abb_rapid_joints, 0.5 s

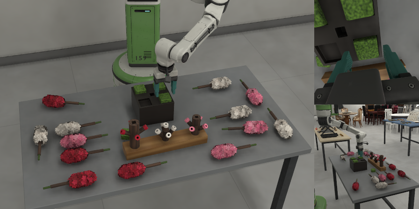R joints -73 77 113 108 -70 -73 124, 684 107 849, 0 0 -100, -26 96 0, 66. Torso joints 477. Base. Camera 2179 43 2005, -77 2 -63, 1 100 1
MoveAbsJ [-72.9,77.1,112.9,107.9,-70.1,-73.1,124.2], vmax, fine, tool0;
g_MoveTo 65.6;
Set_torso [477.5];
Set_base [0.0,0.0,0.0];

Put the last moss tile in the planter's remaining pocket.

MoveAbsJ [-60.7,78.5,108.0,104.7,-70.9,-76.2,124.9], vmax, fine, tool0;
Set_base [-0.2,0.1,0.0];
